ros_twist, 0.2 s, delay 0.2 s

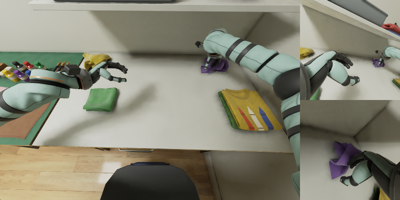R 703 -351 829, 0 0 -100, 44 -90 0, 37, tips 13 15 104, 18 64 105, 4 64 105. L 497 97 960, 7 -90 -44, -100 -8 0, 36, tips 12 -15 104, 17 -63 106, 3 -64 105. Base. Head 0 41. Camera 220 0 1224, 53 0 -84, 0 -100 0

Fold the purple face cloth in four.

right_twist: {linear: {x: -0.007, y: -0.005, z: -0.017}, angular: {x: -0.01, y: 0.00, z: -0.55}}
right_gripper: {position: 0.037}
right_thumb: {thumb_x: 0.000, thumb_y: 0.000, thumb_z: 0.000}
right_index: {index_x: 0.000, index_y: 0.000, index_z: 0.000}
right_middle: {middle_x: 0.000, middle_y: 0.000, middle_z: 0.000}
left_twist: {linear: {x: 0.000, y: 0.000, z: 0.000}, angular: {x: 0.00, y: 0.00, z: 0.00}}
left_gripper: {position: 0.036}
left_thumb: {thumb_x: 0.000, thumb_y: 0.000, thumb_z: 0.000}
left_index: {index_x: 0.000, index_y: 0.000, index_z: 0.000}
left_middle: {middle_x: 0.000, middle_y: 0.000, middle_z: 0.000}
cmd_vel: {linear: {x: 0.000, y: 0.000}, angular: {z: 0.00}}
head: {pan: 0.00, tilt: 0.00}
